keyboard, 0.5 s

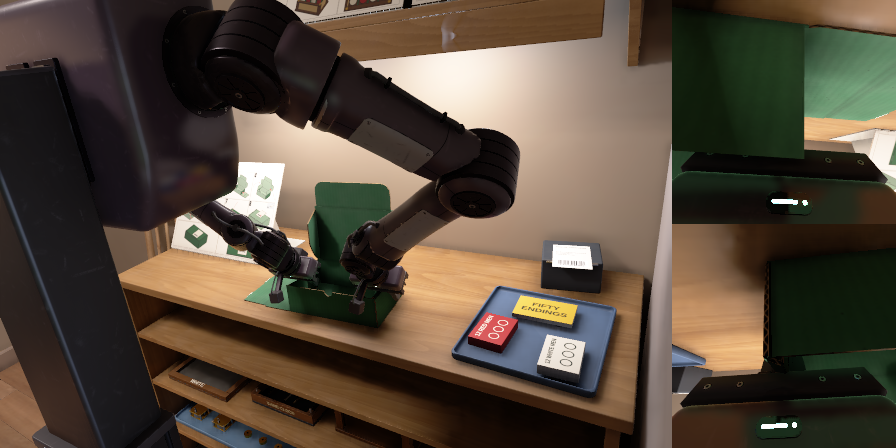R 65 539 941, 30 77 56, -88 0 47, 10. L -123 541 1055, 32 72 62, -89 0 46, 2. Base. Camera 1368, -4 35 94, 99 12 0

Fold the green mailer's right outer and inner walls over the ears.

R> x10 L> z11
